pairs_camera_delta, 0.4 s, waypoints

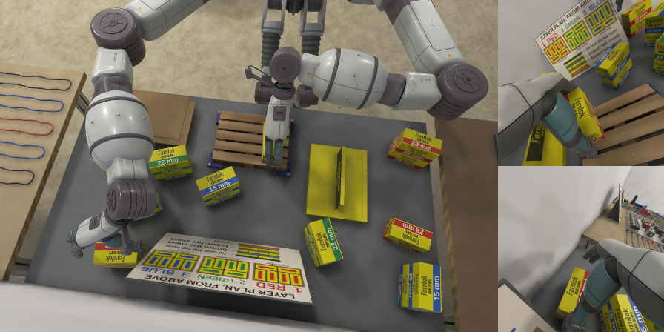R -366 224 853, 0 60 80, -100 2 -1, 119, tips 22 -23 147, 30 139 149, 6 139 149. L 72 -77 1013, 0 38 93, 3 -93 38, 119, tips 20 11 152, 30 -134 151, 6 -125 154. Camera 1037, 1 -38 -93

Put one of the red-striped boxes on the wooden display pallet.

R: position x=+0 y=+0 z=+0 thumb thumb_x=+0 thumb_y=+0 thumb_z=+0 index index_x=+0 index_y=+1 index_z=+0 middle middle_x=+0 middle_y=+0 middle_z=+0 | L: position x=-33 y=-17 z=+13 rotation rx=+0.3 ry=+1.5 rz=+5.2 grip=-14 thumb thumb_x=-2 thumb_y=-23 thumb_z=+3 index index_x=-1 index_y=+23 index_z=+6 middle middle_x=+0 middle_y=+15 middle_z=+1
